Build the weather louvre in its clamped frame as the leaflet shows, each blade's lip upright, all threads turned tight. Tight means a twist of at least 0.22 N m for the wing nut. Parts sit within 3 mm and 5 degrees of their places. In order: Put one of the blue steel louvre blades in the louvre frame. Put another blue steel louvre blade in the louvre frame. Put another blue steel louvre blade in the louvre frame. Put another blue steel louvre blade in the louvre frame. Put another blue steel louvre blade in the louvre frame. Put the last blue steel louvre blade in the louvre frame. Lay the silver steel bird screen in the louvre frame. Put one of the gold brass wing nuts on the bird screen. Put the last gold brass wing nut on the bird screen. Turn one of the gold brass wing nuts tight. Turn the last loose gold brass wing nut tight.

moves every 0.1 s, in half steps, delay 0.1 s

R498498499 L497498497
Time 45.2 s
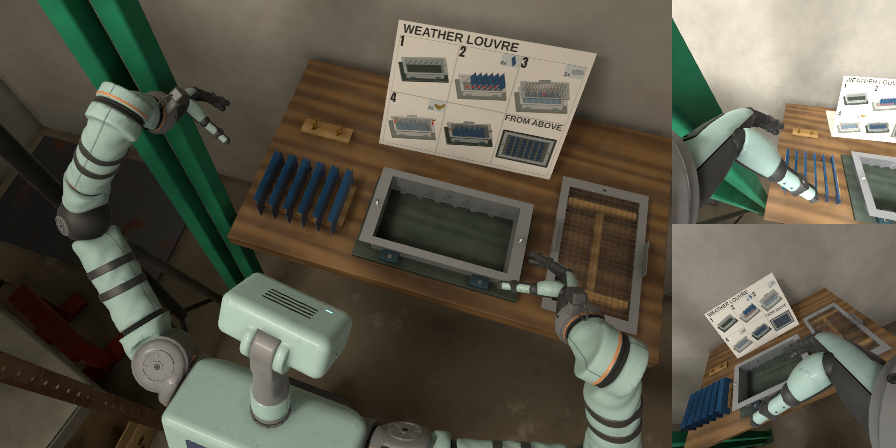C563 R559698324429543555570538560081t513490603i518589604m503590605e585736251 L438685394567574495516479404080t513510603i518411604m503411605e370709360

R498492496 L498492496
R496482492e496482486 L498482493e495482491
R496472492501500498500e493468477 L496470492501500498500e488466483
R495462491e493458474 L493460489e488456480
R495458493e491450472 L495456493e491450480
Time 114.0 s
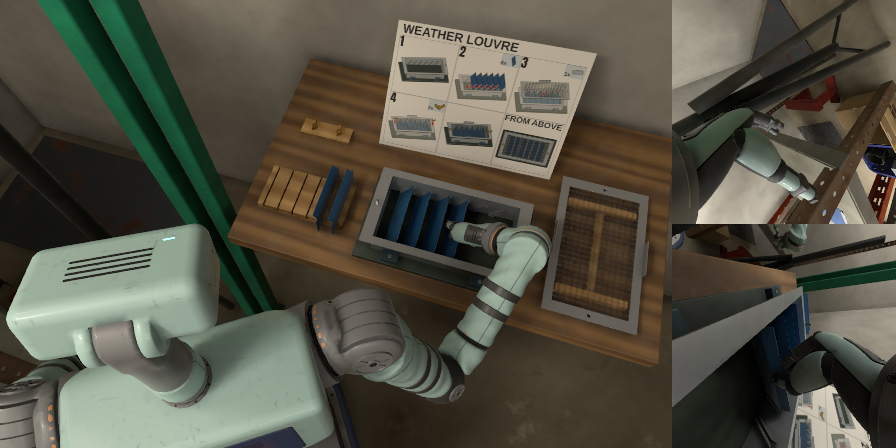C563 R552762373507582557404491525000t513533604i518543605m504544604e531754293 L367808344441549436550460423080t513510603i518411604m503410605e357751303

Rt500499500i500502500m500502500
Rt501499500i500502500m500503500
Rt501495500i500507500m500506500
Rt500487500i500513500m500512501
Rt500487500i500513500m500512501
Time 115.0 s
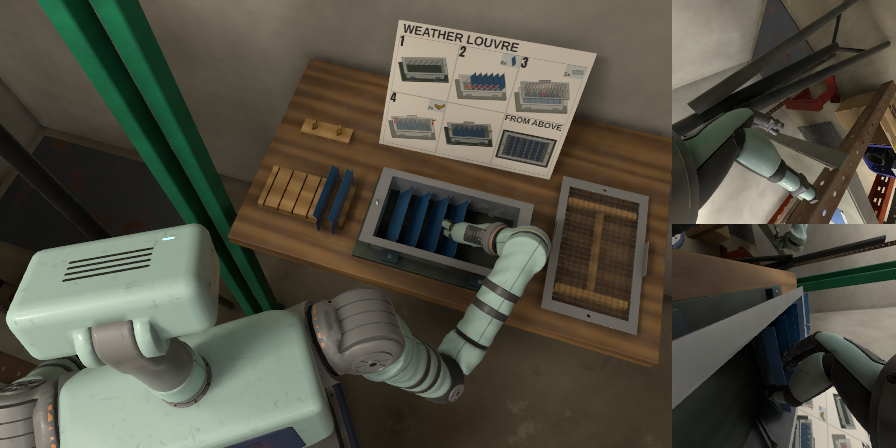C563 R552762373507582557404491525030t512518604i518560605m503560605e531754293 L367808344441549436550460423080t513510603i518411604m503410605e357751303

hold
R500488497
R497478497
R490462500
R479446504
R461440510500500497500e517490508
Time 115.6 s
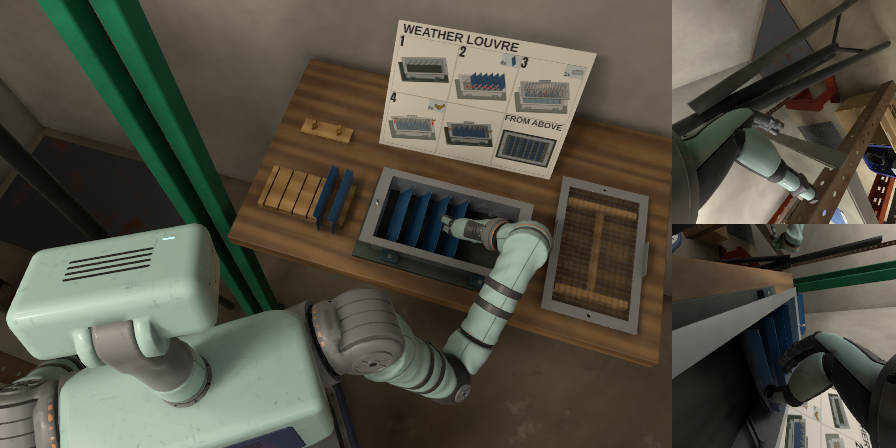C563 R550754374507582557404492525030t512518604i518560605m503560605e535752292 L367808344441549436550460423080t513510603i518411604m503410605e357751303

R442442518498500493500e509496518
R423458525497502485500e498502524
R408478531495502478500e489508532
R400490532493502474500e486508543
R397494532491504472500e486506553
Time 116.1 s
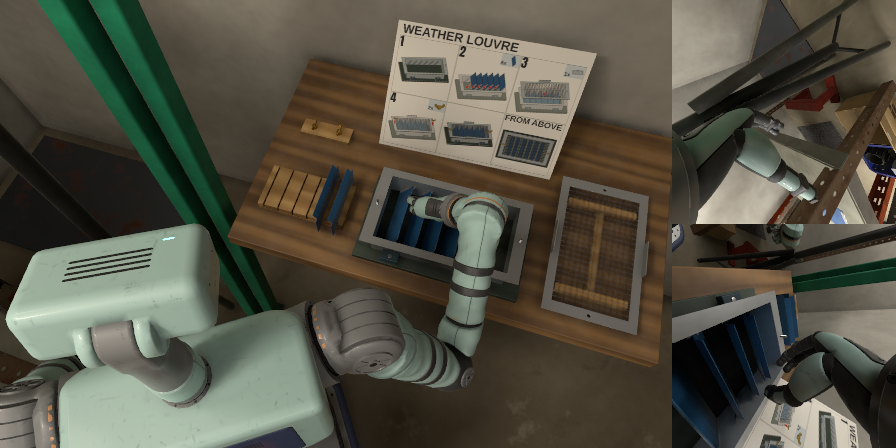C563 R528746382523582552404510527030t512518604i518560605m503560605e534752301 L367808344441549436550460423080t513510603i518411604m503410605e357750303

R396496534491504472500e488500565
R396496534493502471500e491494578
R396498534493502471500e490486589
R396498534491502472500e482480601
R397498532491502472500e467474607
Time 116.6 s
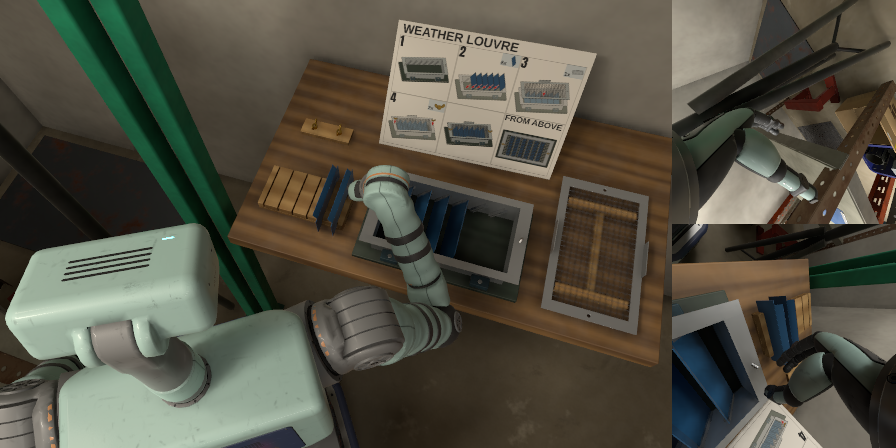C563 R500746392547576544412538528030t512518604i518560605m503560605e531750324 L367808344441549436550460423080t513510603i518411604m503410605e357750303

R397500532491502472500e466462612
R406506530492502475500e474452602
R420516526494500479500e475454582
R438528519496500486500e467480548
R455536515496500492500
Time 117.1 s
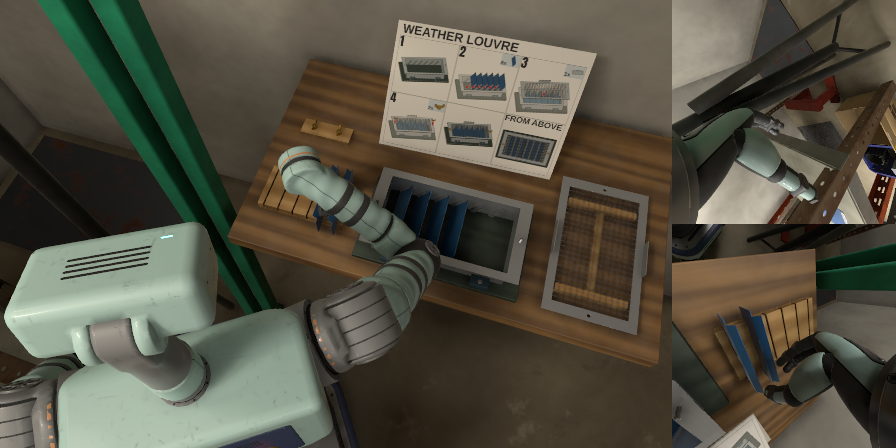C563 R477750400565566538424559527030t512518604i518560605m503560605e522740348 L367808344441549436550460423080t513510603i518411604m503410605e357750303

R468530508498500496500
R480518502500500497500
R490508500
hold
hold
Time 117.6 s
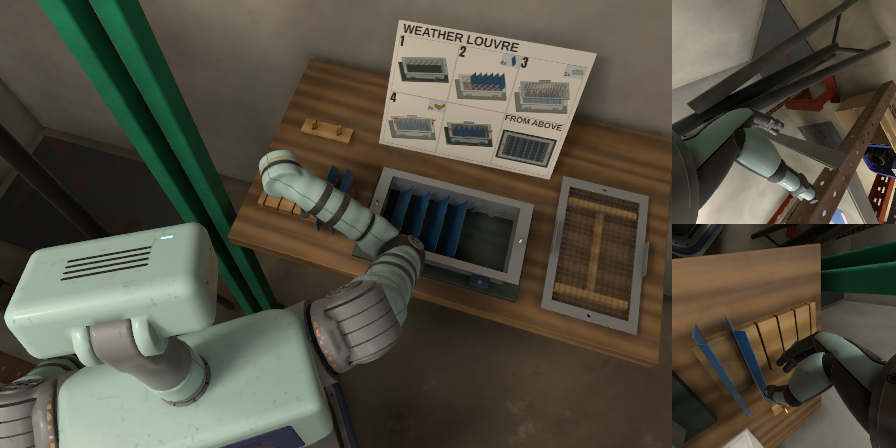C563 R472755401567564538426561527030t512518604i518560605m503560605e517741349 L367808344441549436550460423080t513510603i518411604m503410605e357751303

hold
R508508496499498502500t500504500i500495500m500495500
R512520494
R515520494i500495500m500495500
R515518491t500503501i500495500m500495500
R511512493t500503501i500495500m500495500
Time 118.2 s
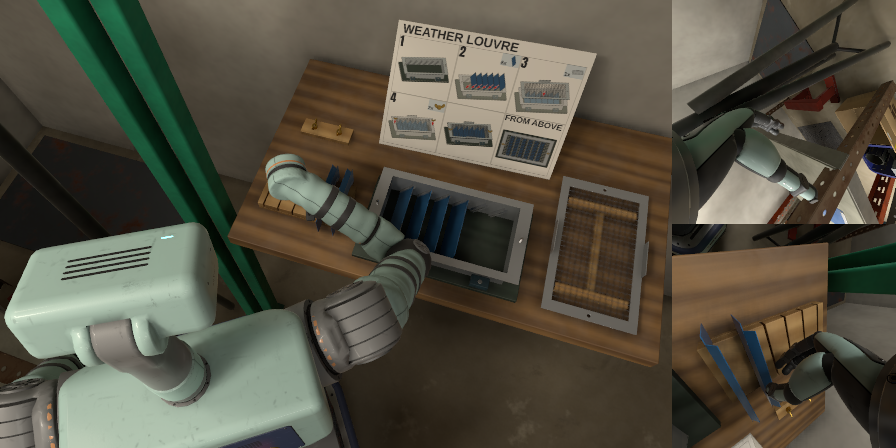C563 R476760400566565538425561526020t512522604i517554605m503554605e521742345 L367808344441549436550460423080t513510603i518411604m503410605e357751303

R508506496t500503500i500495500m500495500
R503502497t500505500i500495500m500495500
R500498497t500506500i500495500m500495500
Ri500495500m500495500
Rt500505500i500494500m500495500
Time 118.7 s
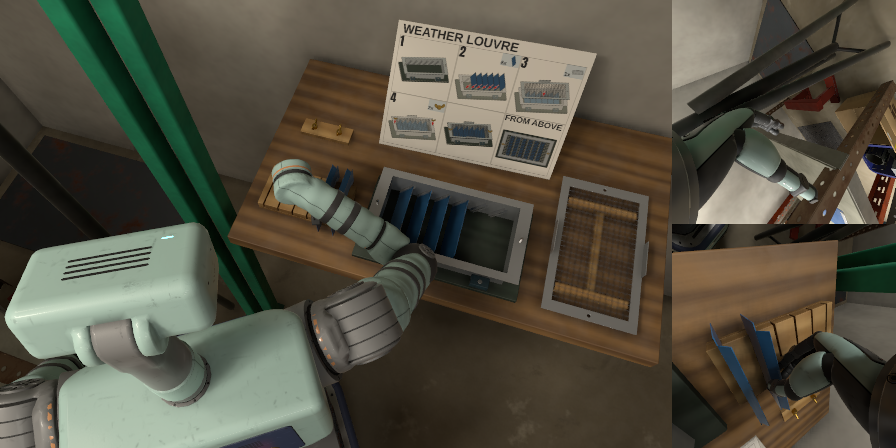C563 R477762400566565538425561526007t513528605i517547606m503548605e523742344 L367808344441549436550460423080t513510603i518411604m503410605e357751303

Rt500506500m500495500
Rt500506500
Rt500502499m500499499
Rt501513495i499490496m501496497
Rt503524488i498483492m501492495
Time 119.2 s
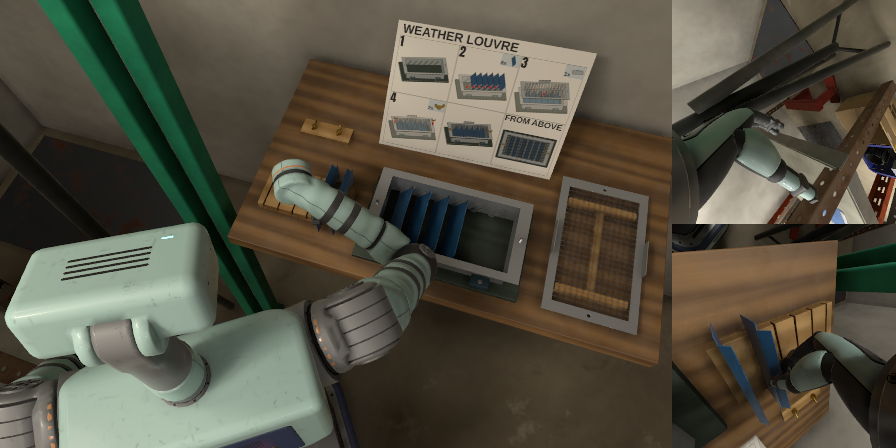C563 R477762400566565538425561526000t512531605i518543606m503544606e523742344 L367808344441549436550460423080t513510603i518411604m503410605e357751303

Rt504531483i498479488m501489494
hold
Ri497479489
Rt505529484i498480489
hold
hold
Rt505529484i498480489
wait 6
R498490499
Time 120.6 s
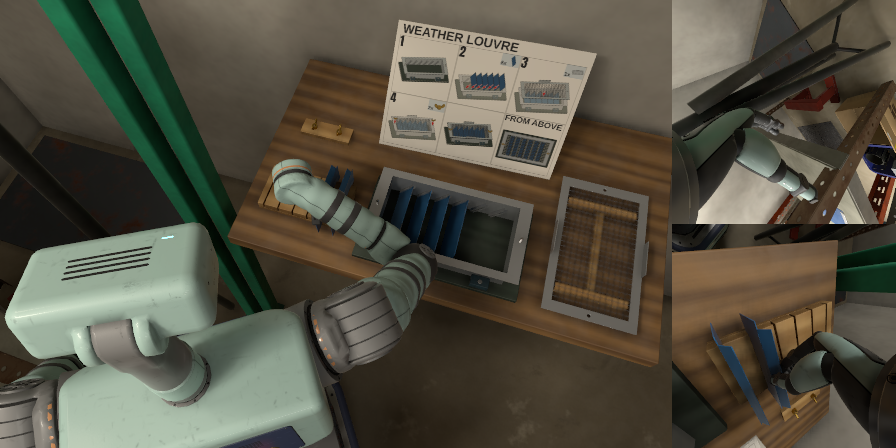C563 R477762400566565538425561526000t513533604i518541605m505542605e523742344 L367808344441549436550460423080t513510603i518411604m503410605e357751303

R498480499
R500462497
R500444497502500501500
R500426497501498506500e508468532
R505418497502498510500e538434546
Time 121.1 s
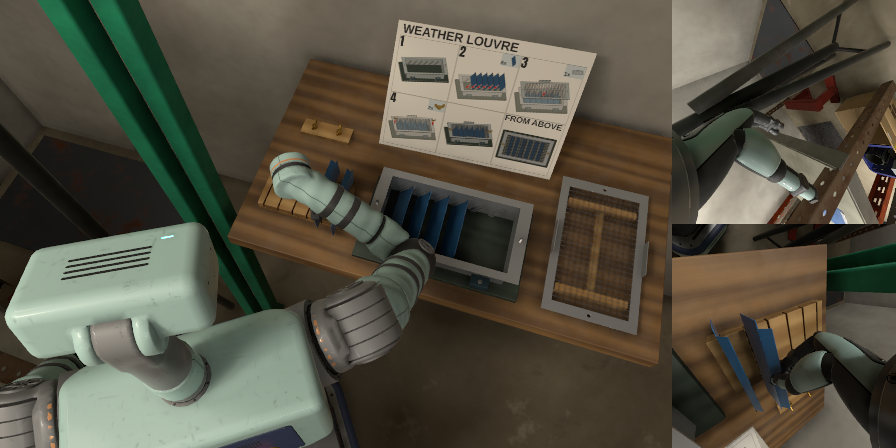C563 R476752400565566539424560526000t513533604i518541605m505542605e523738349 L367808344441549436550460423080t513510603i518411604m503410605e357751303

R523426490504498511500e561428529
R545442482503496513500
R570464474502496517500
R588486468503496518500e569522414
R596494464505496517500e557536394
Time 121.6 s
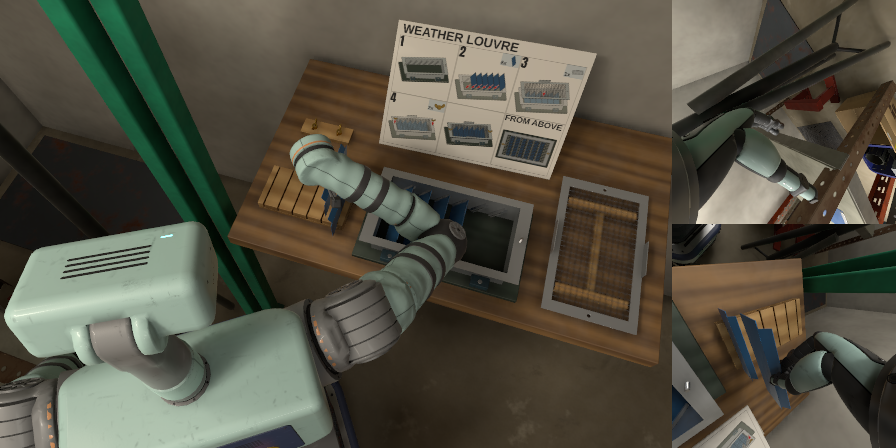C563 R491738395552574544415546524000t513533604i518542605m505542605e541730342 L367808344441549436550460423080t513510603i518411604m503410605e357751303

R599496464503496518500e545538387
R597498465503496518500e531536389
R597498465505496517500e517534393
R600498465505498517500e507528403
R600498465505498517500e501522413
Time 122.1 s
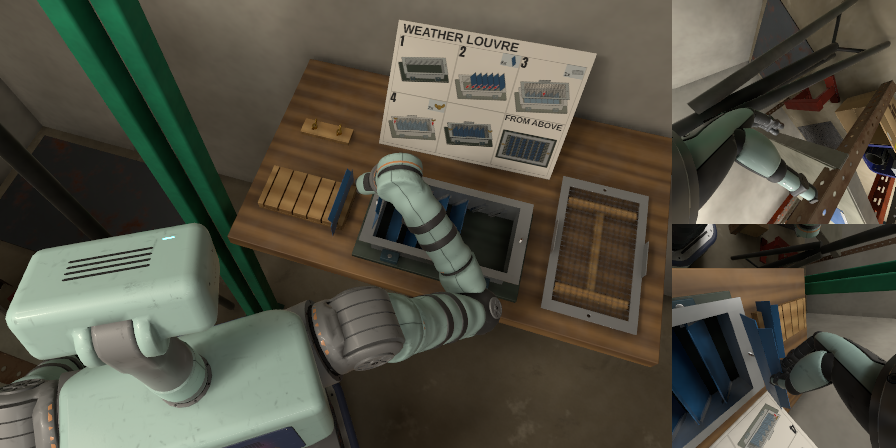C563 R518737386535580549407528522000t513533604i518541605m505542605e548740312 L367808344441549436550460423080t513510603i518411604m503410605e357750303

R599498464505496517500e499514428
R599498464505496517500e501506439
R600498465505496517500e503500448
R600498465503496518500e507492459
R599500464503496518500
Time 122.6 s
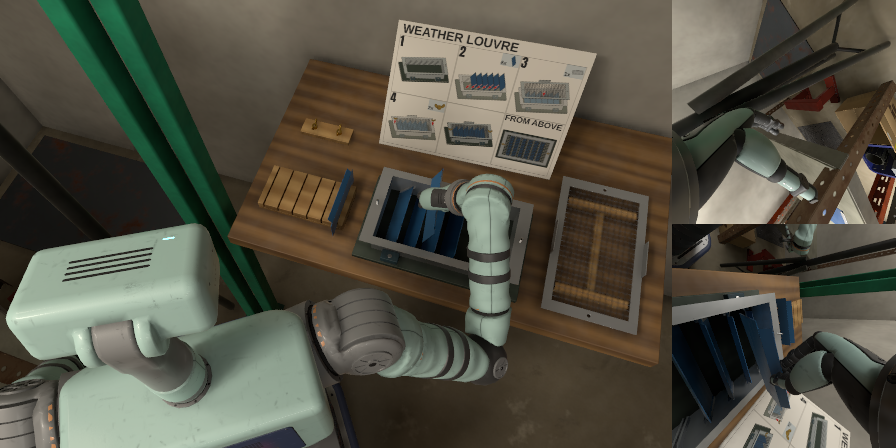C563 R543737378520582554402512518000t513533604i518541605m505542605e549741296 L367808344441549436550460423080t513510603i518411604m503410605e357750303

R597500465503496518500
R593502467505496517500
R586506469504498514500e516482490
R570514474502498510500e511488496
R553518479501498506500e508490499
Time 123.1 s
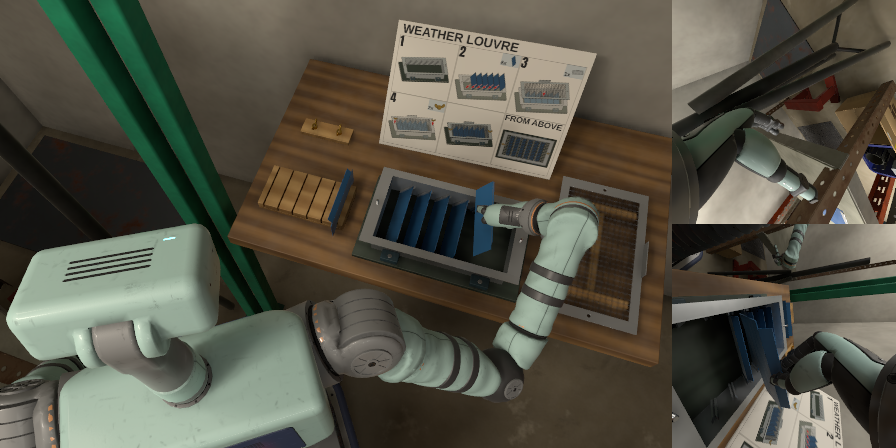C563 R568739369505581558401495514000t513533604i518541605m505542605e554735291 L367808344441549436550460423080t513510603i518411604m503410605e357750303

R535516485500500503500
R520510491
R507504495
hold
hold
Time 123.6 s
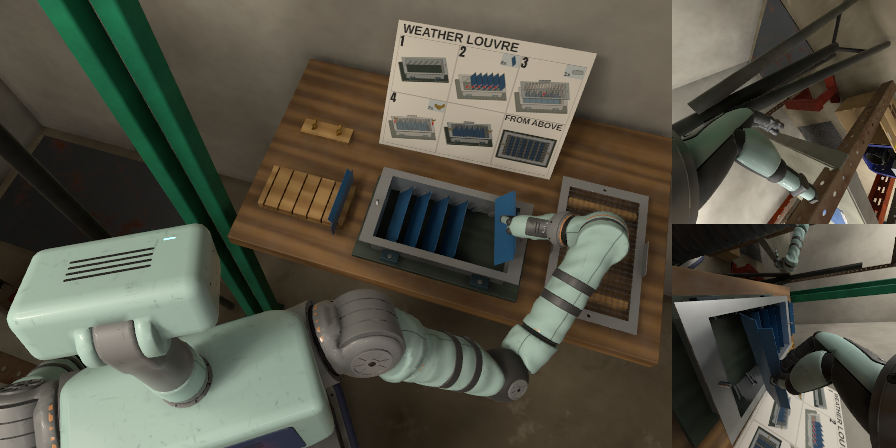C563 R575742367502581558401493514000t513533604i518541605m505542605e554735291 L367808344441549436550460423080t513510603i518411604m503410605e357750303

R500496497
R498498499
R494504501500492500500
R489512504500484500500
R489514504500488500500
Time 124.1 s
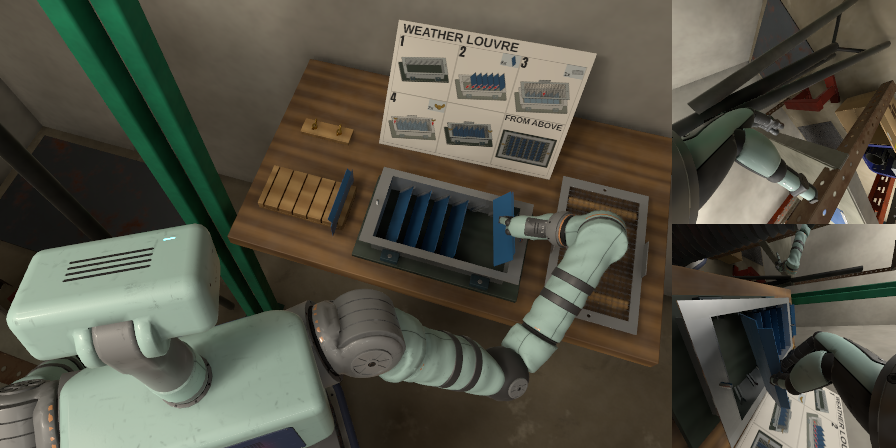C563 R574744367499581558401493508000t513533604i518541605m505542605e555734292 L367808344441549436550460423080t513510603i518411604m503410605e357750303

R490510502
R489508501
R489508501
hold
R497498497
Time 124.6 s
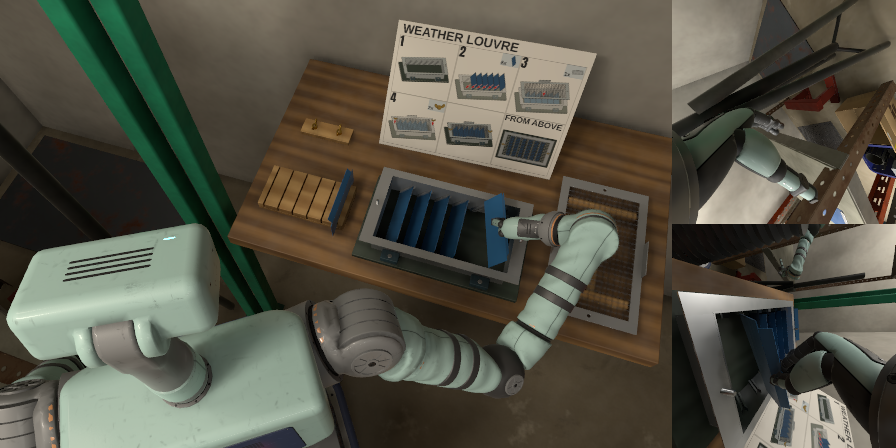C563 R572748369498581558400493506000t513533604i518541605m505542605e553736292 L367808344441549436550460423080t513510603i518411604m503410605e357750303

hold
hold
R498496493500510500500
R496496492500520500500
R493498492500524500500
R493498492500524500500e471528495
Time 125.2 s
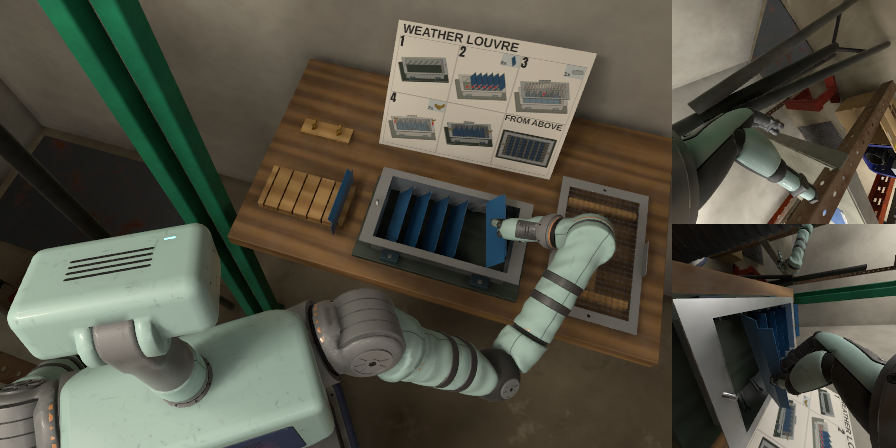C563 R571748368504582558402493516000t513533604i518541605m505542605e550740290 L367808344441549436550460423080t513510603i518411604m503410605e357750303

R492498494502520501500
R493500497502514501500
R493504499500508500500
R492506501
R490510500
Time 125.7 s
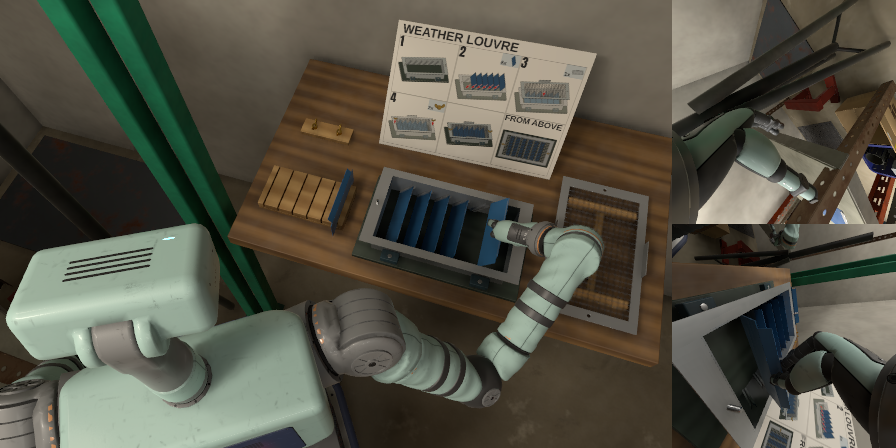C563 R570749367512581557405493530000t513533604i518541605m505542605e544745290 L367808344441549436550460423080t513510603i518411604m503410605e357750303

R487512500
R485516503
R482522503
R479524504
R479524504
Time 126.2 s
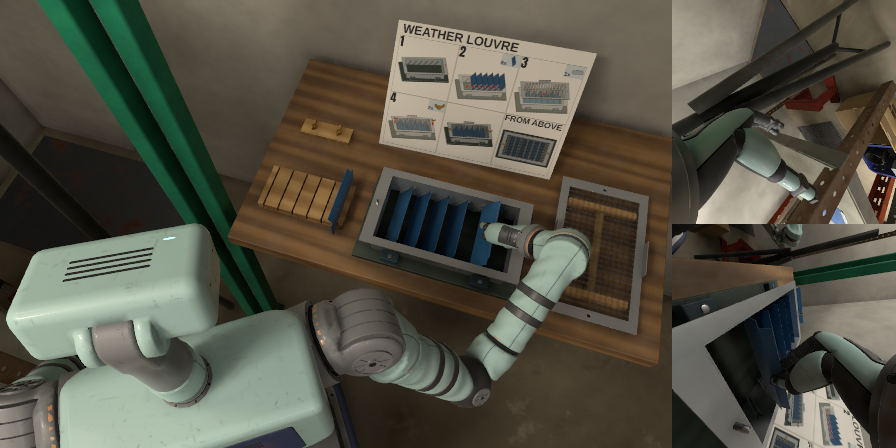C563 R566756369512582557405493530000t513533604i518542605m505542605e539749291 L367808344441549436550460423080t513510603i518411604m503410605e357750303

R482522503
R485518503
R486514502
R490508500e487510507
hold
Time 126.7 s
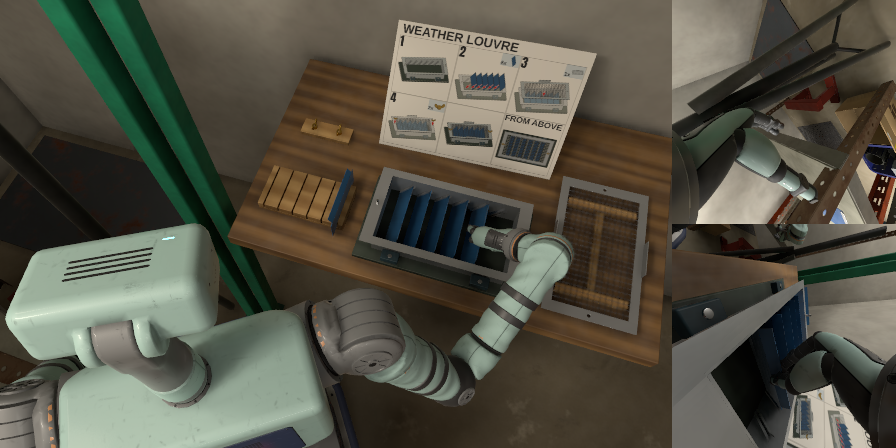C563 R562761370512582557405493530000t513533604i518542605m505542605e534752292 L367808344441549436550460423080t513510603i518411604m503410605e357750303

hold
R500496497
hold
Rt504522489i498484492m500492496
Rt501508497i499495498m500497499
Rt500499500i500501500m500501500
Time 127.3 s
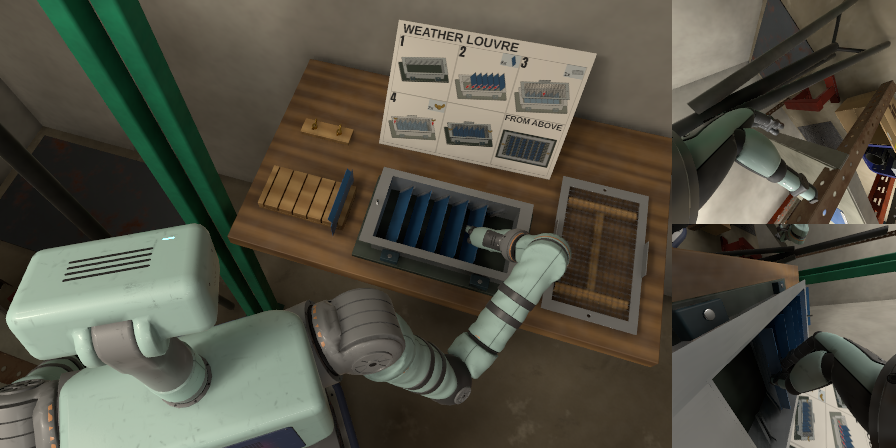C563 R562761370512582557405493530000t514533604i518542605m506543605e534752292 L367808344441549436550460423080t513510603i518411604m503410605e357751303

Rt500499500i500501500
Rt500498500i500501500m500502500
Rt500498500i500502500m500502500
Rt500495500i500507500m500506500
Rt500490500i500515499m499512500
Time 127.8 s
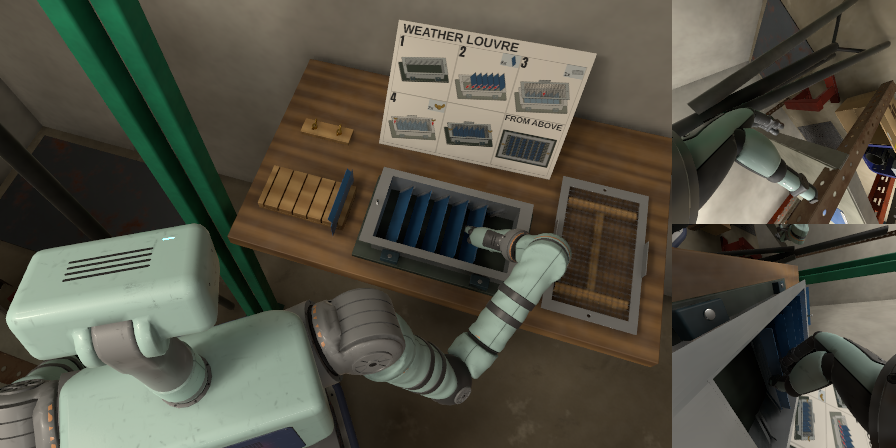C563 R562762370512582557405493530003t513530604i518545606m505546605e534752292 L367808344441549436550460423080t513510603i518411604m503410605e357751303

Rt500488500i500515500m499512500
Rt499492500i500510500m499510500
hold
hold
Rm499501500
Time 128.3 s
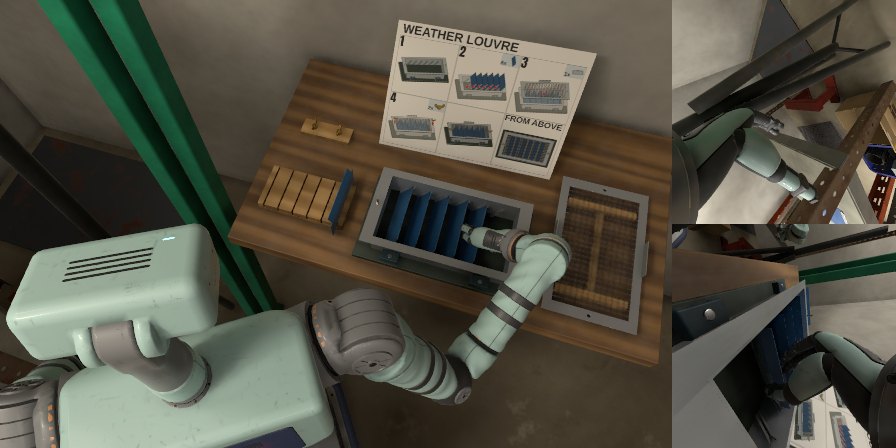C563 R562762370512582557405493530029t512519604i518560606m504560605e534752292 L367808344441549436550460423080t513510603i518411604m503410605e357751303

hold
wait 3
R498490499
R497478497
R490460500
R478446505
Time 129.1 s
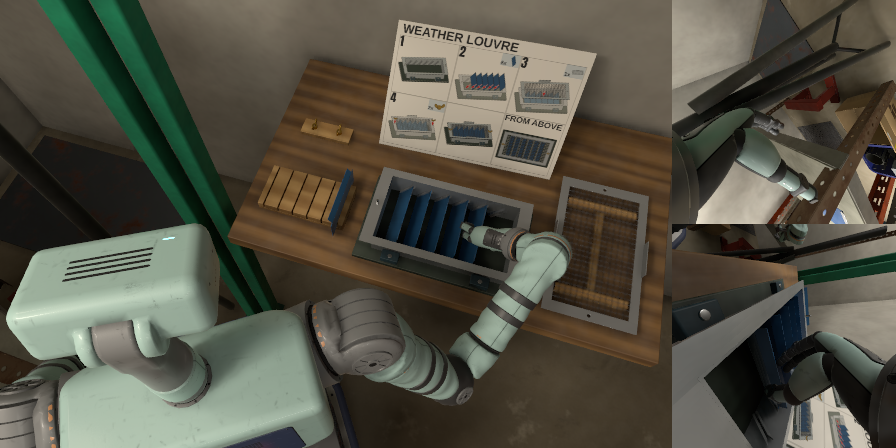C563 R562759370512582557405493530029t512519604i518560606m503560605e536751291 L367808344441549436550460423080t513510603i518411604m503410605e357751303

R459440513498500496500e513490503
R438444519498500490500e506496512
R417462526497500485500e496504517
R404482530494500479500e487512526
R398490534492500475500e484512536
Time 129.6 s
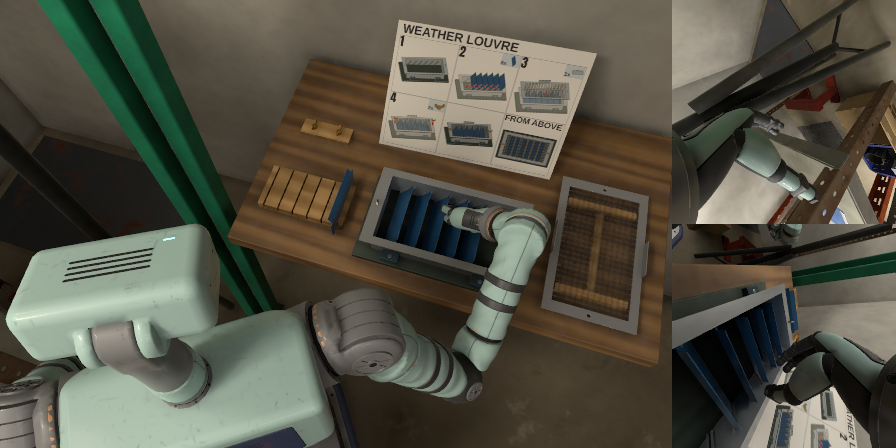C563 R543746377522582553405506531029t512519604i518560606m503560605e537751295 L367808344441549436550460423080t513510603i518411604m503410605e357751303

R397494535491500472500e486508546
R396496534491500472500e492502555
R394496533491500472500e497496567
R396496534491500472500e499490581
R394498535491500472500e495484596
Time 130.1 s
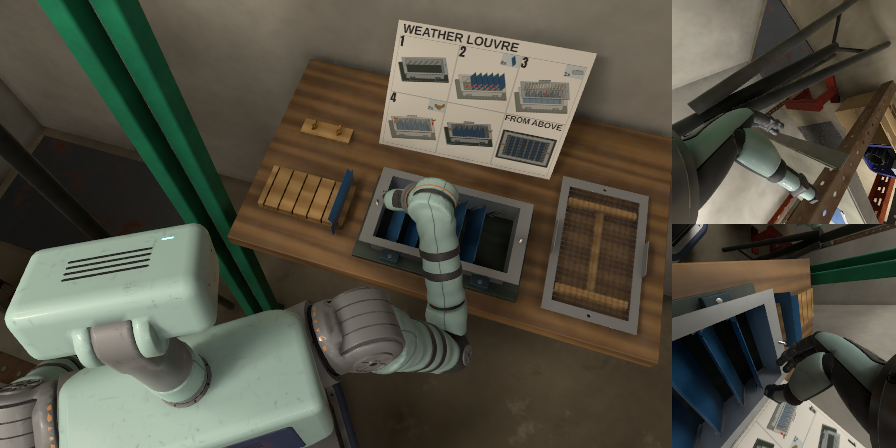C563 R515746387545577545411534530029t512519604i518560606m503560605e535750312 L367808344441549436550460423080t513510603i518411604m503410605e357750303

R394498535490500474500e485476608
R398500534492500475500
R406506530493500477500e478462598
R419516524494500479500e485458586
R438530519494500488500e482474557
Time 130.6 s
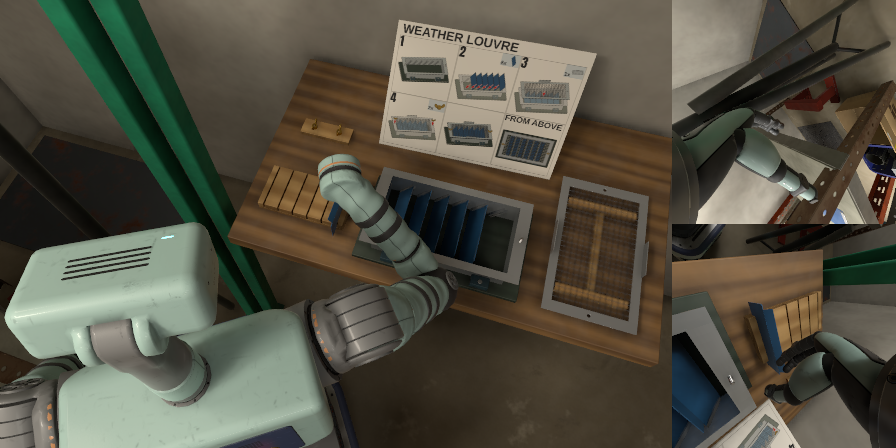C563 R491747395562568540422555528029t512519604i518560606m503560605e530741340 L367808344441549436550460423080t513510603i518411604m503410605e357750303

R455538515495500493500e471498526
R468532508498498496500
R479518504500498497500
R490508500
hold
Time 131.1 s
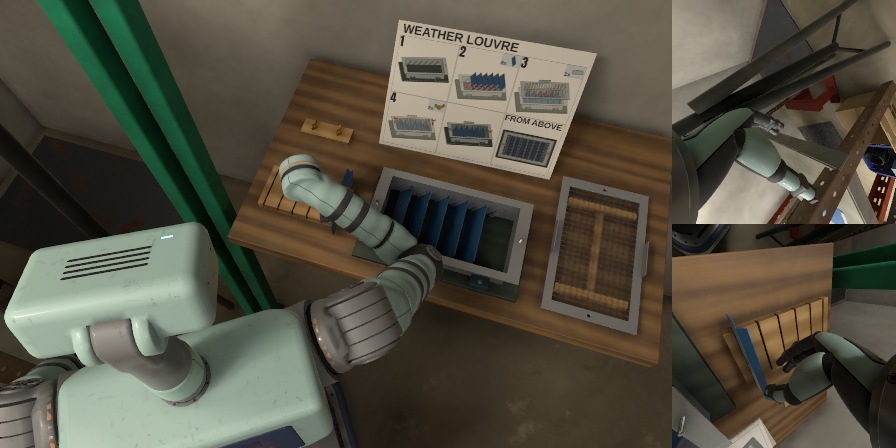C563 R481756399566564538425561526029t512519604i518560606m503560605e524742344 L367808344441549436550460423080t513510603i518411604m503410605e357750303

hold
hold
R507506495t500505500i500494500m500495500
R512514492499500502500
R515516491t500505500i500494500m500495500
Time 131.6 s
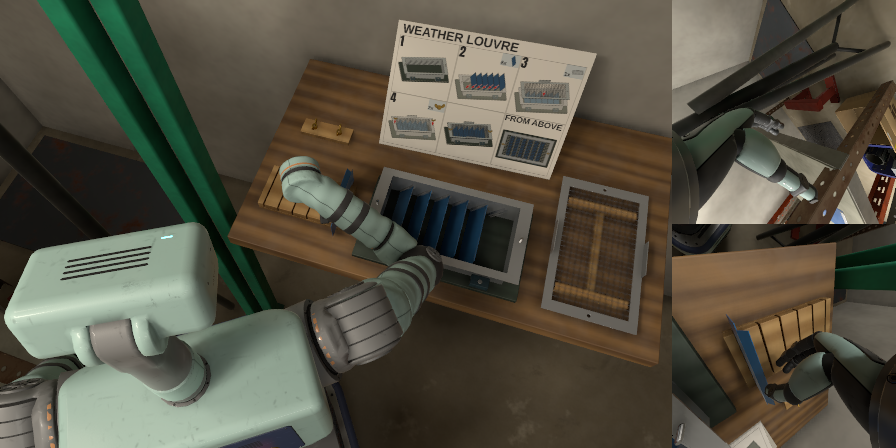C563 R482758398566565538425561526022t512522604i518556606m503557605e526742342 L367808344441549436550460423080t513510603i518411604m503410605e357750303

R515518491t500504500i500494500m500495500
R512512494t500504500i500494500m500495500
R507508495t500504500i500493500m500495500
R503502497t500504500i500493500m500494500
Rt500504500i500493500m500494500
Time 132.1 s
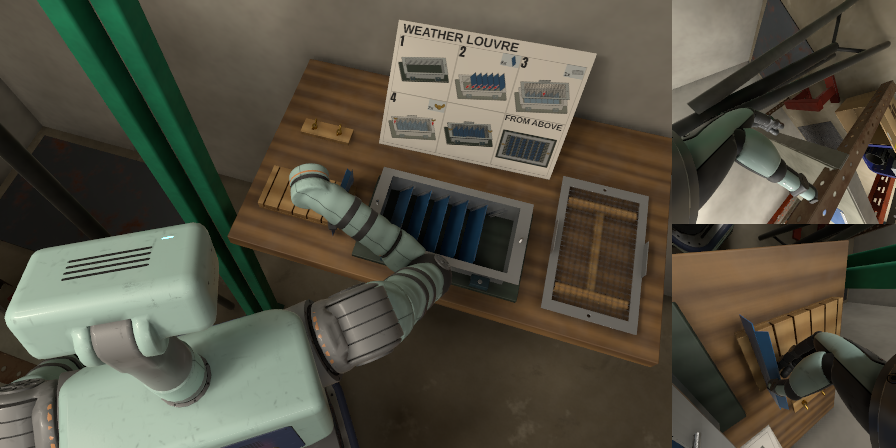C563 R485761397566565538425561526009t513528604i518547606m503550606e529743339 L367808344441549436550460423080t513510603i518411604m503410605e357750303

Rt500504500i500494499m500494500
Rt500505500m500494500
Rt500505500
Rt501505498i499495498m500498498
Rt502517493i498488495m501495497
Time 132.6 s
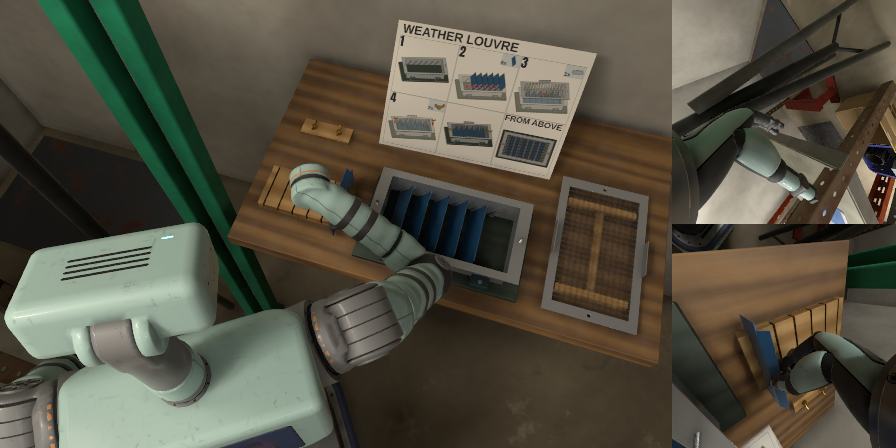C563 R485761397566565538425561526000t513531605i518543605m503543606e529743339 L367808344441549436550460423080t513510603i518411604m503410605e357750303

Rt504527486i498481490m501491494
Rt504529484i499479488m501490494
Ri500478488m501490494
hold
Ri498479489
Rt505528485i498480489m503491495
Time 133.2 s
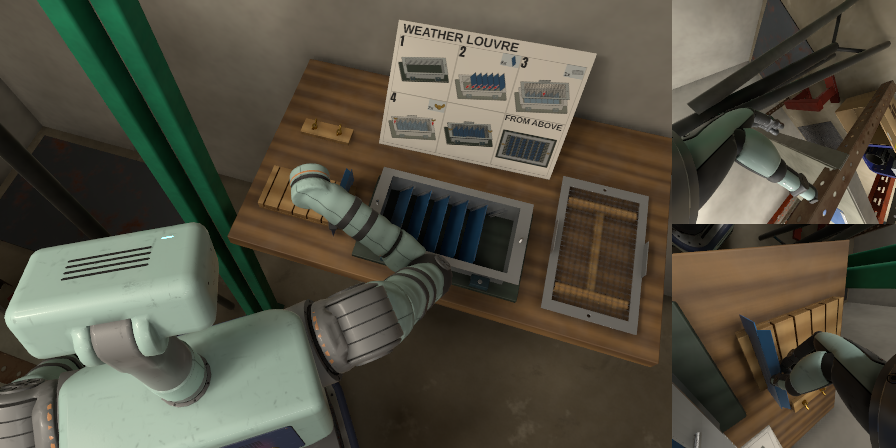C563 R485761397566565538425561526000t513533604i517541605m501542605e529743339 L367808344441549436550460423080t513510603i518411604m503410605e357750303

hold
hold
hold
hold
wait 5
R500490497
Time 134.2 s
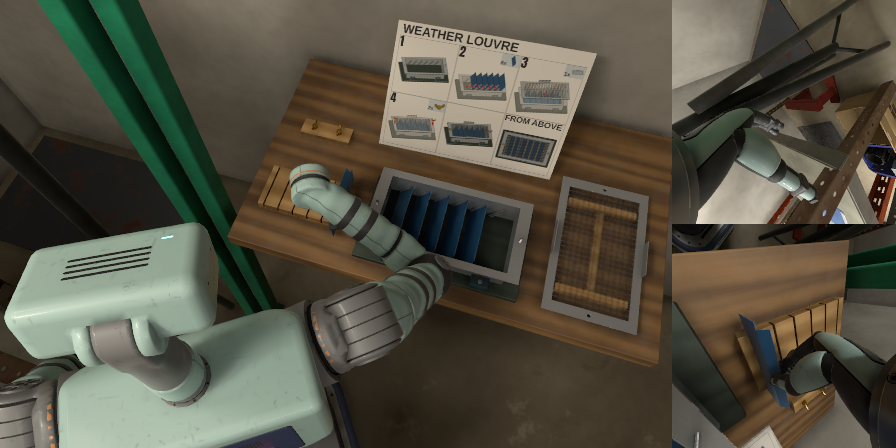C563 R485761397566565538425561526000t513533604i518541605m504542605e529743339 L367808344441549436550460423080t513510603i518411604m503410605e357750303

R500480497
R500462497
R500446497502500501500
R501430498503500505500
R503420497502498510500e529446541
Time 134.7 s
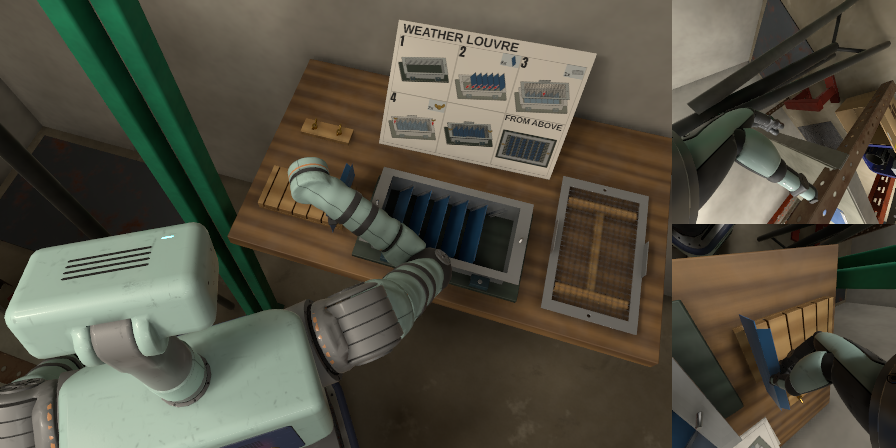C563 R485752397565566539424560526000t514533604i518541605m504542605e530739344 L367808344441549436550460423080t513510603i518411604m503410605e357750303

R520426491501496511500
R541442484503496513500
R563464476503498515500e551500446
R584484470503496518500e546528411
R594494466503496518500e536540395
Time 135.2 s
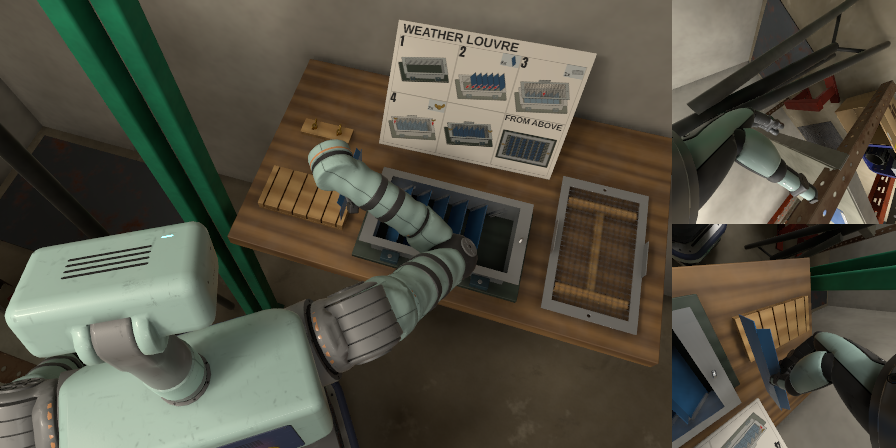C563 R496738393554573543416548525000t514533604i518541605m504542605e543733335 L367808344441549436550460423080t513510603i518411604m503410605e357750303

R597496465505496517500e524540394
R597496465505496517500e512536399
R597498465505496517500e503530407
R596500467505496517500e498522419
R597500465505498517500e498514432
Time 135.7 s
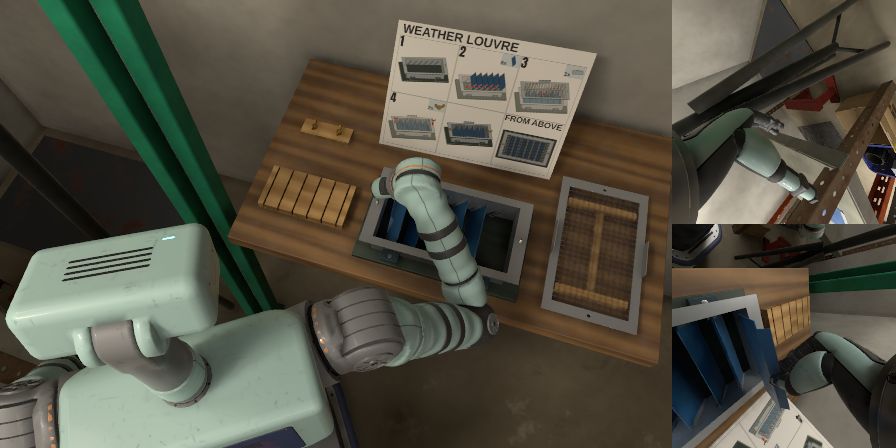C563 R522737384537579549407530522000t514533604i518541605m504542605e546742309 L367808344441549436550460423080t513510603i518411604m503410605e357750303

R597498465505496517500e500508443
R597498465503496518500e505500453
R597500465503496518500e509492461
R597500465503496518500e514486467
R597498465503496518500e520480475
